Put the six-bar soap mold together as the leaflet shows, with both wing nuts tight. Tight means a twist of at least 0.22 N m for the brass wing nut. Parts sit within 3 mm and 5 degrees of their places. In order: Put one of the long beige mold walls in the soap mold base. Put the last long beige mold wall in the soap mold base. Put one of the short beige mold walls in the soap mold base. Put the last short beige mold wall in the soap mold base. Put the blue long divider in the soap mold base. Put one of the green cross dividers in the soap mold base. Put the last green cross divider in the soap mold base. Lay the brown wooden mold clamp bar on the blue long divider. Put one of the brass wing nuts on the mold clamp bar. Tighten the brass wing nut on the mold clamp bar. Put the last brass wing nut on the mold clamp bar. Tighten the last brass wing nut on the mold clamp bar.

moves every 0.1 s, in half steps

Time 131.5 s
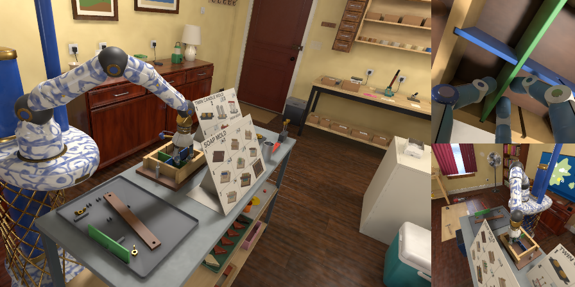C528 R479657498498600500548501588018t500483646i515509646m486509647e421549464

R500486500
R500474500
R500462500
R500464500
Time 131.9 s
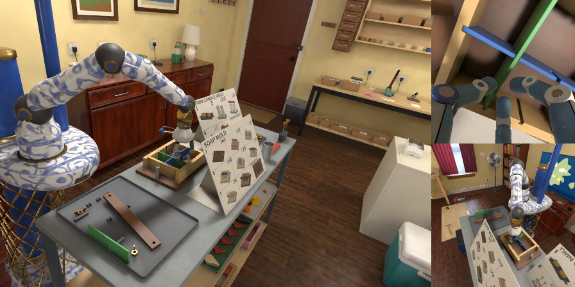C528 R479650499498600500548501588018t500483646i515509646m485509647e420547464

R500474500
R500484500
hold
hold
hold
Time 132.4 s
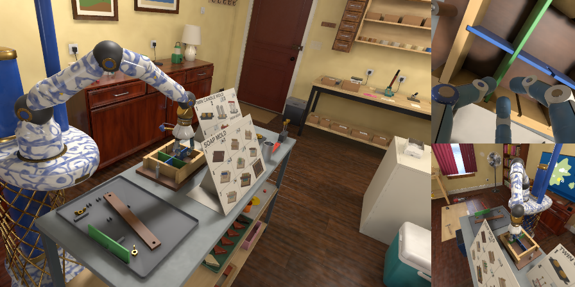C528 R479648499498600500548501588018t500483646i515509646m485509647e418545464

R494500479
R487502451
R479502420
R473504396
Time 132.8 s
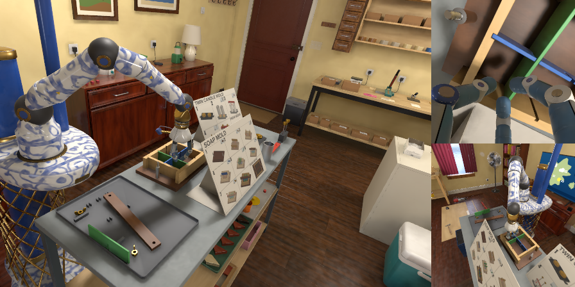C528 R476648489498600500548501588018t500483646i515509646m485509647e416542458

R471504385
R469504379
R469504379
R469504379500502500500
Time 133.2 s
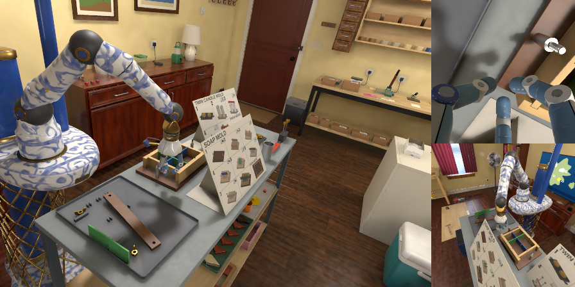C528 R469649462499600500548500588018t500483646i515509646m485509647e408537445

R469504379
R467506380
R467506380498500501500
R469504379
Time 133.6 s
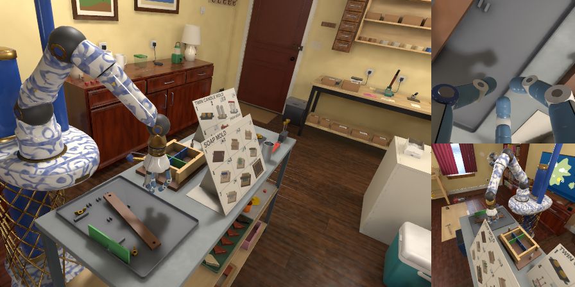C528 R462651435499600500548500588018t500483646i515509646m485509647e401535434

R469504379
R469504379
R469504379499502498500
R469506381
